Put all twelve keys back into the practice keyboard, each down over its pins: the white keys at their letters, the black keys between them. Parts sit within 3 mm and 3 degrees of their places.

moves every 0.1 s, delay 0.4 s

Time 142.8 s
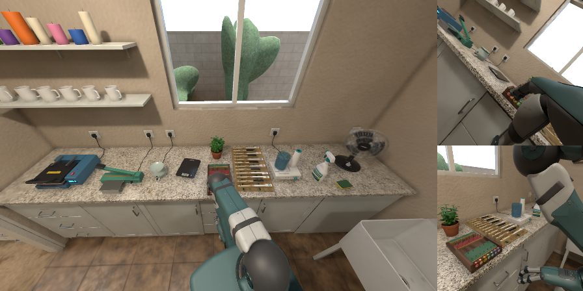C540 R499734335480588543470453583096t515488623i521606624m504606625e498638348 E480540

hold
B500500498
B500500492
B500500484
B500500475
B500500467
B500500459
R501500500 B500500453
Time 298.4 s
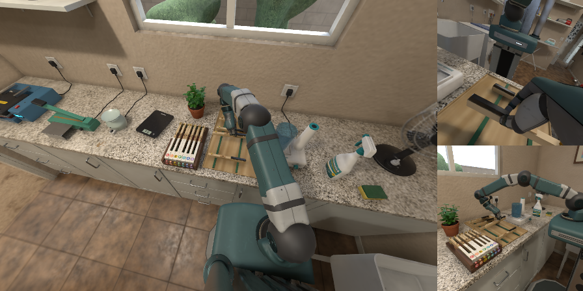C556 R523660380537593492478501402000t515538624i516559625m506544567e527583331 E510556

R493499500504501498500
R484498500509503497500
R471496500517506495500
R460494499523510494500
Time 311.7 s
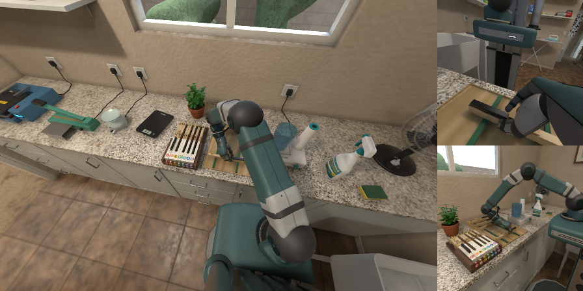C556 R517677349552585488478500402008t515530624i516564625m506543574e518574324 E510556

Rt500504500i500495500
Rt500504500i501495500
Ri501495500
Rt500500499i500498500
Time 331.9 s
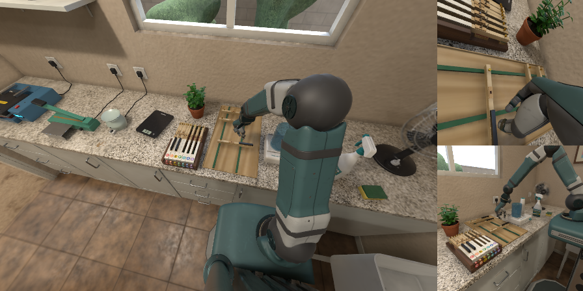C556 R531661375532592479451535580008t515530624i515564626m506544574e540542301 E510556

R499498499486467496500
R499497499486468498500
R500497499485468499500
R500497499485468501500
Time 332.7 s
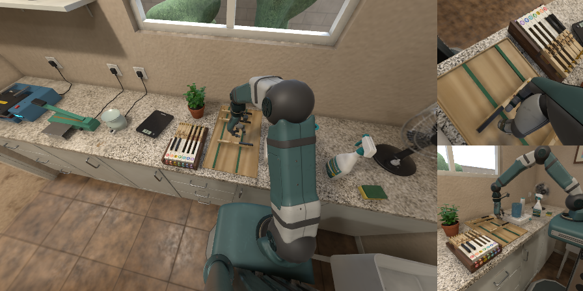C556 R530658375562578492421562493008t515530624i515564626m506544574e535552312 E510556

R501497500483472508500
R501497500483472510500
R501496500483473511500
R501497500483475512500
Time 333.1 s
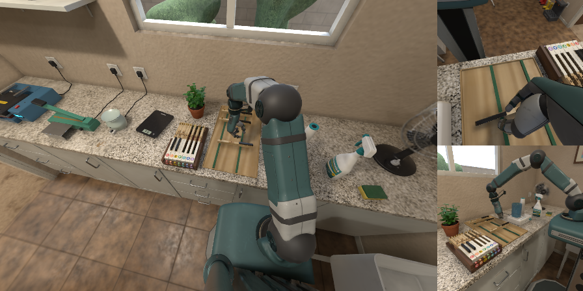C556 R530657375559581502432551447008t515530624i515564626m506544574e533557317 E510556

R501501501483477512500
R500512501486482511500
R500522501490488508500
R500525500495494504500
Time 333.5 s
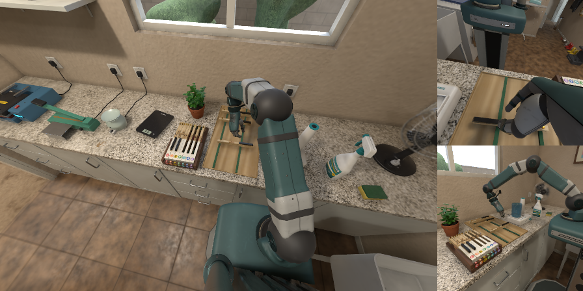C556 R530655375546588503456526414008t515530624i515564626m506544574e533564322 E510556

R500521500498497502500
R500512499
R500505500
R500501500
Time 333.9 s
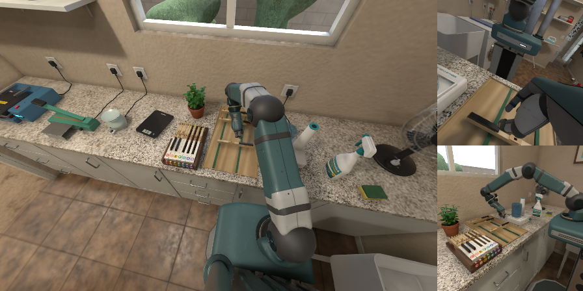C556 R530660375533594495478502403008t515530624i515564626m506544574e532573327 E510556

hold
R500500500
R500504499
R500509499
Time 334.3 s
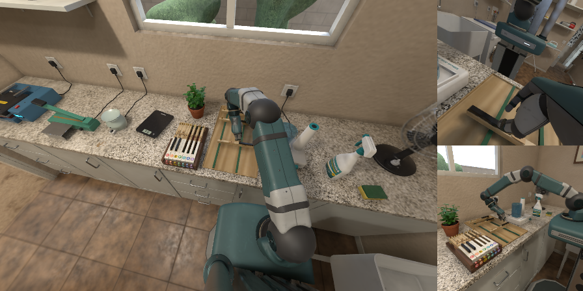C556 R530666375531595494480500402008t515530624i515564626m506544574e532577329 E510556

R500515499
R500518499
R500519500
R500517500
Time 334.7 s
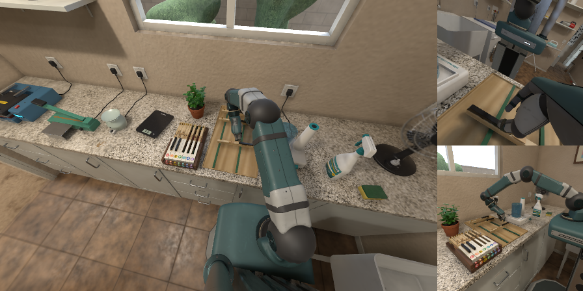C556 R530667375531595494480500402008t515530624i515564626m506544574e532577329 E510556

R500512500
R500507500
hold
hold
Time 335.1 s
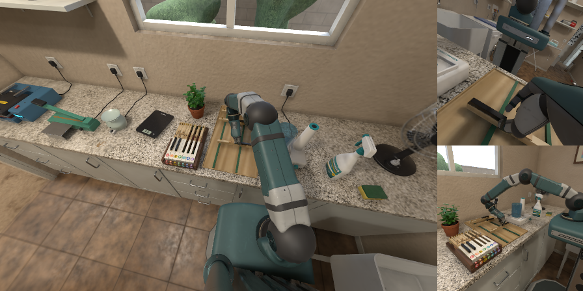C556 R530674375531595494480500402008t515530624i515564626m506544574e531581331 E510556

Rt501505500i501494500
hold
Ri500494500
Rt500504500i500494500
Rt500500499i500498500
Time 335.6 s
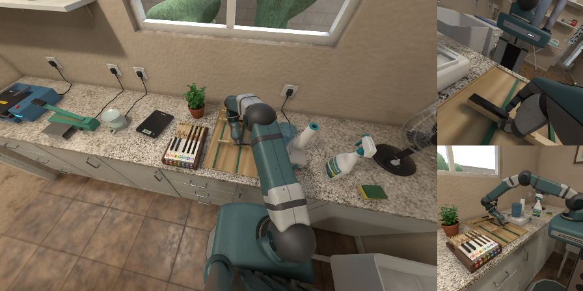C556 R530677375531595494480500402008t515530624i515564626m506544574e531583332 E510556

Rt500504499i501495498m500500499
Rt501508497i502491496m500500497
Rt501511497i502490496
R500499499m500500497
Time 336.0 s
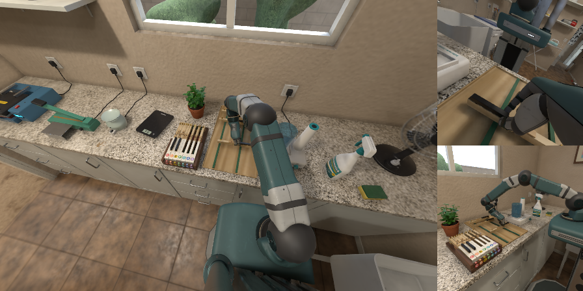C556 R530677375531595494480500402001t515534625i516558626m506544574e531583332 E510556

R500491499m500500497
R500480500m500500497
R500465500500499501500m500500497
R500455500
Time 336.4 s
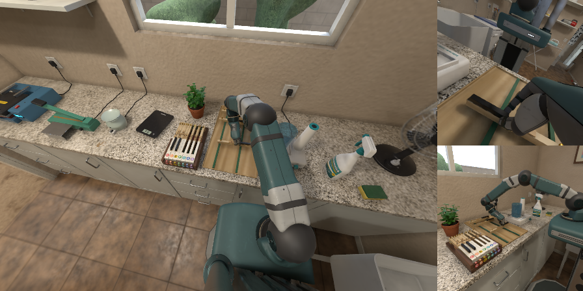C556 R530677375531595494480500402000t515535624i517556625m506544572e531583332 E510556

R500458499500500500500m500500497
R500471500
R500486500
Rm500500497
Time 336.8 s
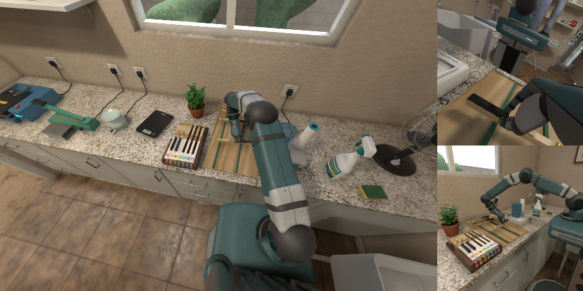C556 R530669375531595494481500402000t515535624i517556625m506544569e532578330 E510556

R500499500
hold
R499500500
R494499500504502498500
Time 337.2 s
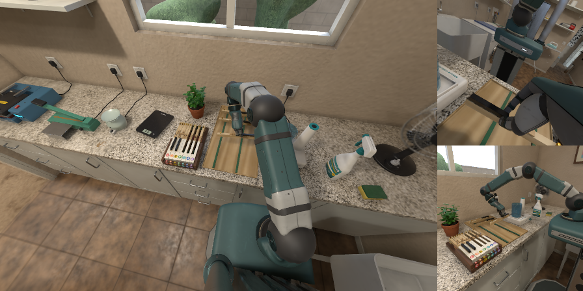C556 R530656375530595494481500402000t515535624i517556625m506544566e532571327 E510556

R487498500509504496500
R475496500516507494500
R465495499522511493500
R457493499526514494500
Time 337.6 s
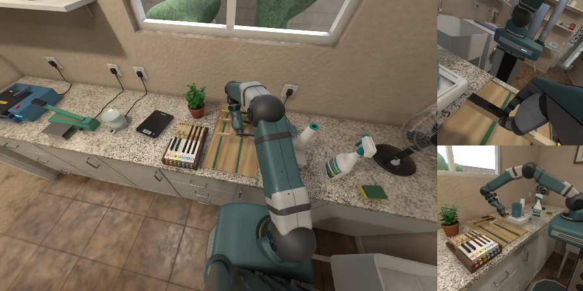C556 R530656375531595494481500402000t515535624i517556625m506544564e532571327 E510556

R455493497528517497500
R455493496528519500500
R456493495527520504500
R456493494525520507500
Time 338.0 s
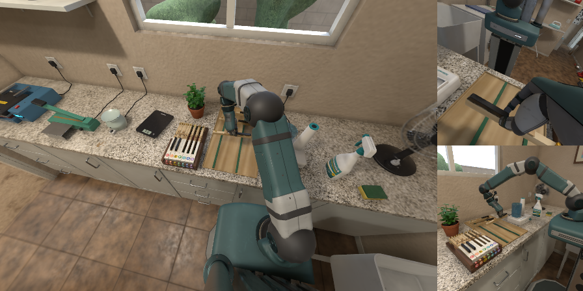C556 R520655375538592510472522407000t515535624i517556625m506544564e527564320 E510556

R455493493524520511500
R454492490522521514500
R453492488520521517500t502510497m500501499
R453492485518521520500
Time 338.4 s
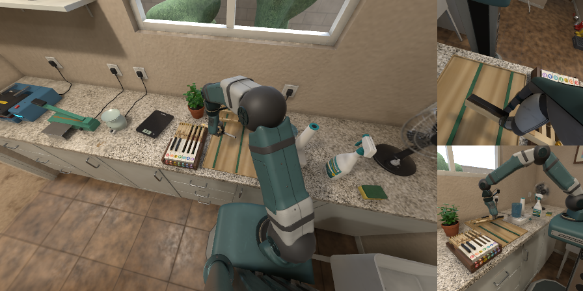C556 R501652375545583533451554432000t515535624i517556625m506544564e522552308 E510556

R453492483516520523500
R453492481514519526500
R454492480512518528500
R456493478509516529500
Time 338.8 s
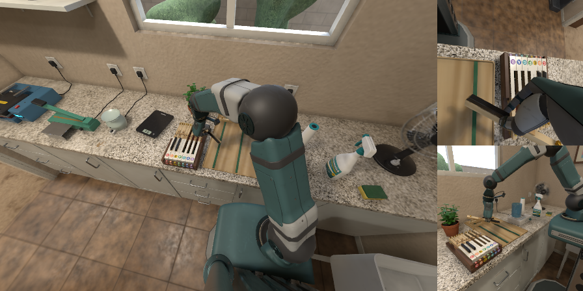C556 R482649371543578545425559469000t515535624i517556625m506545563e520544296 E510556

R460493478506513528500
R470495482503509522500
R480497488502505515500
R490499494501503508500
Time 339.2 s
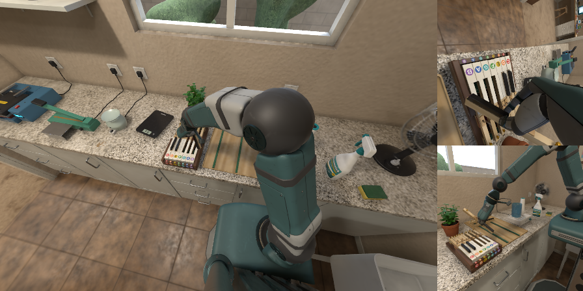C556 R463645365528581551405531503001t515535624i517556625m506545563e520539286 E510556

R496500497
R499500499500500501500
hold
R500500500
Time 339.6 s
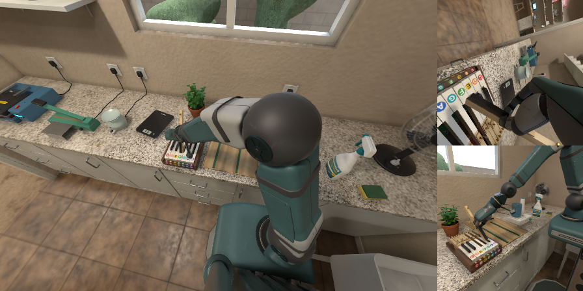C556 R450643358509584553402500518001t515535624i517556625m506545563e520537282 E510556

R500500500
R501505500501499500500
R501511501
R502518505502499500500
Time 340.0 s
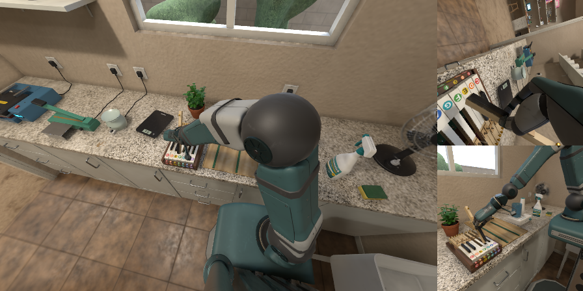C556 R449643357507584553402496519001t515535624i517556625m506545563e519537281 E510556

R502523510503500500500
R503524517505500500500
R503523522506500499500
R503523522505500499500
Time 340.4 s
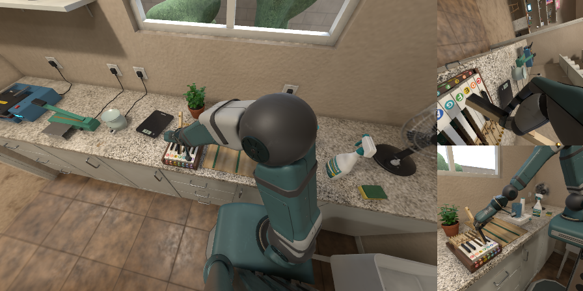C556 R449645357507584554402496518001t515535624i517556625m506545563e518538283 E510556

R503522520505500499500
R503517515t503511497i501492497
R502511509503500500500
R501504504
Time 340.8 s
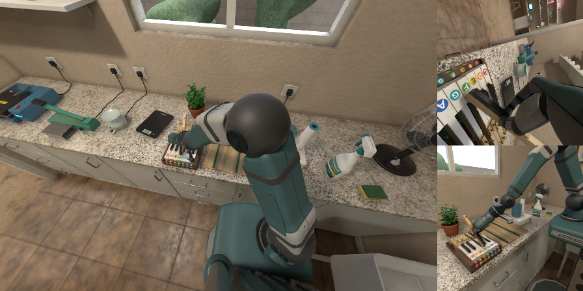C556 R450655364507580559402496517001t515535624i517556625m506545563e513543290 E510556

R501498503500501500500
R502494504498502500500
R503493506498503500500
R504495507498503501500t500509497i501490497
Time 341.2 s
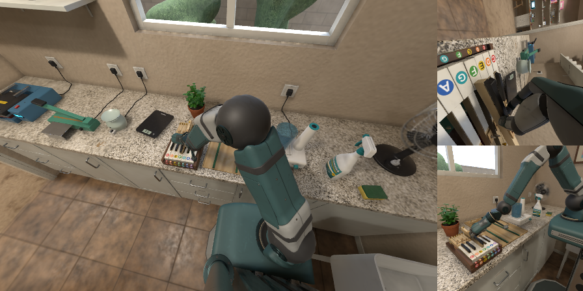C556 R451662370508577563402496517000t516536624i517557625m506545563e510549296 E510556

R503497506498503501500
hold
hold
hold
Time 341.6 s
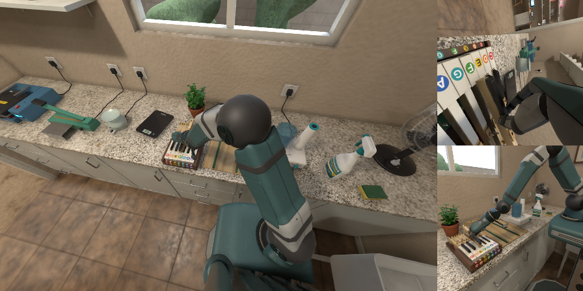C556 R451661372509578562402496519000t517536624i516557625m506545563e511548296 E510556

R501496500
R501493500
R500491500
R500491500
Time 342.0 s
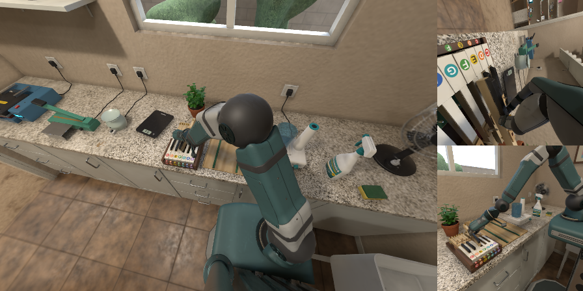C556 R452660373510579560403495522000t516536624i516557626m506545563e511548296 E510556

hold
hold
hold
R499498495502497498500
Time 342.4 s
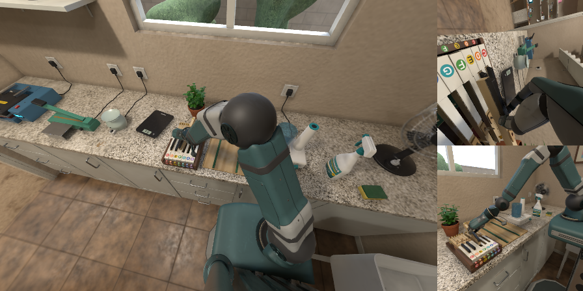C556 R452657374510579560403495522000t516536624i516557626m506545563e512547295 E510556

R499496490506494497500
R498497484510490496500
R498502483511489495500t499509497
R499511491509492496500
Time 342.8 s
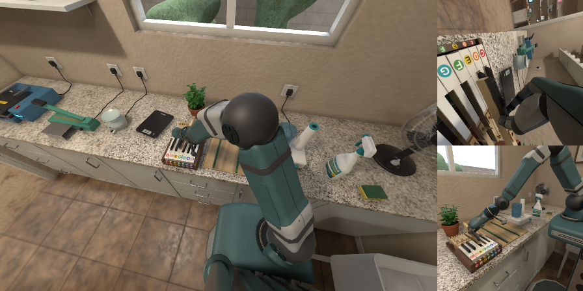C556 R452656373510579560402495522000t516536624i516557626m506545563e513547295 E510556

R500518501507496498500
R501519507504498499500
R501513507503499499500
R501504505501500500500
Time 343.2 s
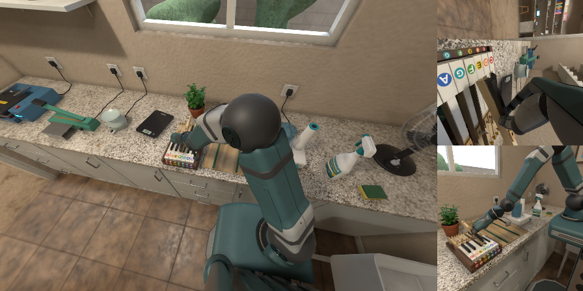C556 R451656368506570571400500508000t516536624i516557626m506545563e513545292 E510556

R501498503
R502494504499502500500
R503493506498502500500
R503495506498503501500
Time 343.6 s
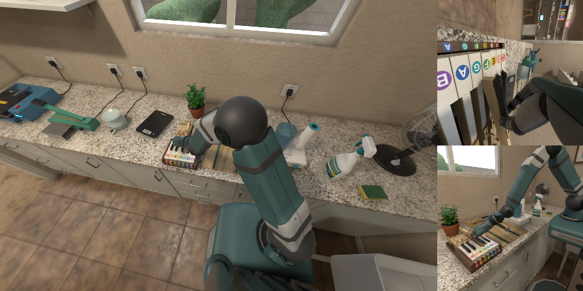C556 R451662370505566575400501506000t515536624i516557626m506545563e509549296 E510556

R503497506498502501500
hold
hold
R500500500500500500500
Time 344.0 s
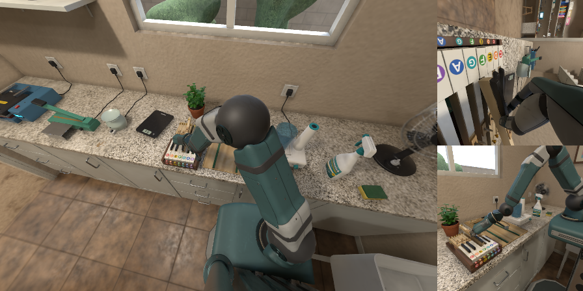C556 R452660372506567574400501508000t515536624i516557626m506545563e510549296 E510556

hold
R500500500499501500500
R500502499498503504500
R500503499497505507500
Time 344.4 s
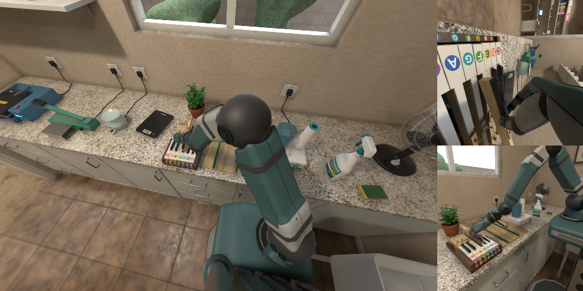C556 R453660373507568573400500509000t515536624i516557626m506545563e511549296 E510556

R500503499497504505500
R500502500
R500503500
R500505500
R500504500
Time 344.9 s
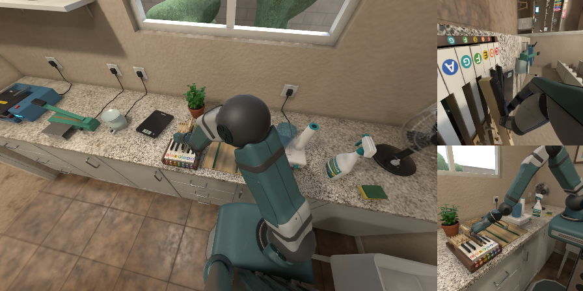C556 R453660373506570571401496513000t515536624i516557626m506545563e510549297 E510556

hold
R499500500
R498500500
hold
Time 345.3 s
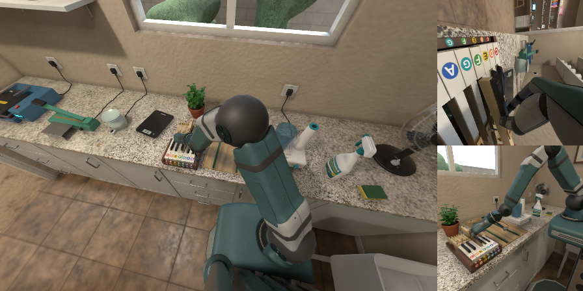C556 R453662373506571570401495515000t515536624i516557626m506545563e510550298 E510556

R500500500
R503500500
R505500499501500500500
hold
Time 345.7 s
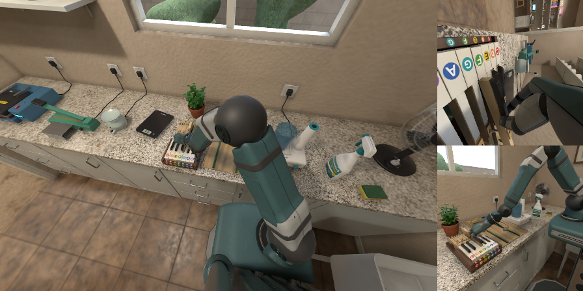C556 R452663373506571570401494514000t515536624i516557626m506545563e509550298 E510556

hold
R499501500
R498502501499500500500
hold
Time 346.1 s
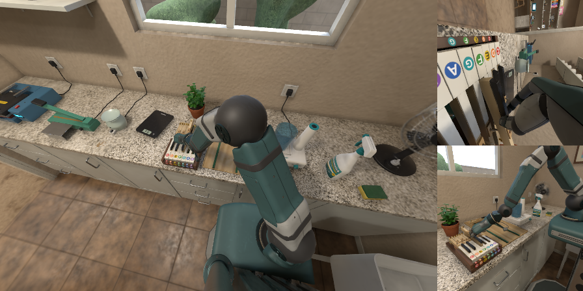C556 R453663373506571570401494515000t515536624i516557626m506545563e510550298 E510556

hold
hold
R500501500
R500504500
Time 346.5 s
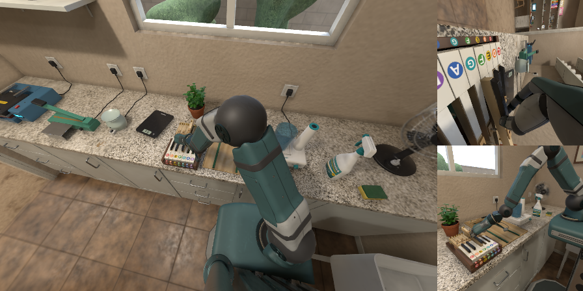C556 R453663373506571570401494515000t515536624i516557626m506545563e509551298 E510556

R500507500500500501500
R500509500
R500509500500500501500
R500509500
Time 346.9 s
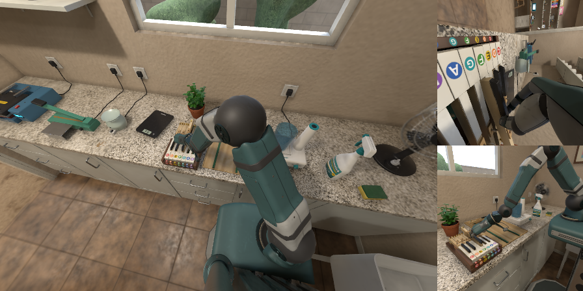C556 R452663373506571570401495515000t515536624i516557626m506545563e509551298 E510556

R501508500500500501500
R501506500t501507498i501492497
Rt500502499i500497499
R500501499500500500500t500499500i500501500
